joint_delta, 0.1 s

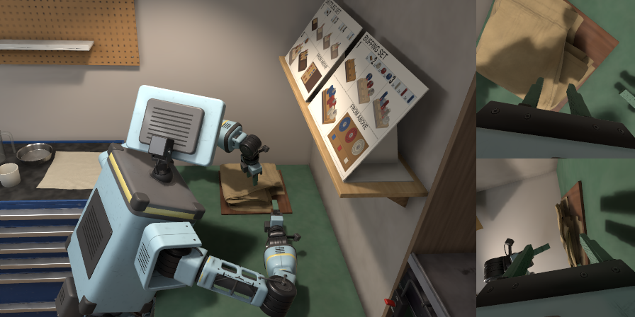R joints 100 42 -96 100 -117 -11 99, 580 -21 94, 45 89 -7, -3 -6 -100, 90. L joints 133 30 -99 93 88 -90 62, 576 167 140, 19 15 -97, 1 -99 -15, 46. Torso joints 376. Base. Camera -190 -1099 1241, 40 73 -56, 89 -45 4

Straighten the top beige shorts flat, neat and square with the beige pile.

L491458495472491494450500 B500500500
